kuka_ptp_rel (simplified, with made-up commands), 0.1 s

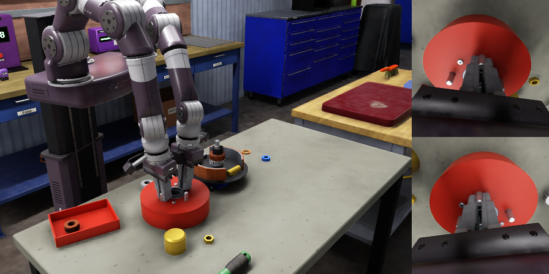R joints 12 32 65 74 42 11 -122, 379 -227 76, 3 12 -99, -94 35 1, 11. L joints -42 62 33 52 13 32 -80, 407 -152 77, -5 -11 -99, 94 -35 -1, 11. Torso joints 908. Base. Camera 869 -1058 668, -36 84 -40, 92 39 -1

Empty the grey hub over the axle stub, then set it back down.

R: PTP_REL {A1 0.00, A2 0.51, A3 0.55, A4 -0.96, A5 0.26, A6 -0.05, A7 -0.27}
R: GRIP(0.4)
L: PTP_REL {A1 -0.02, A2 0.87, A3 -0.12, A4 -0.56, A5 0.08, A6 -0.17, A7 -0.07}
L: GRIP(0.4)
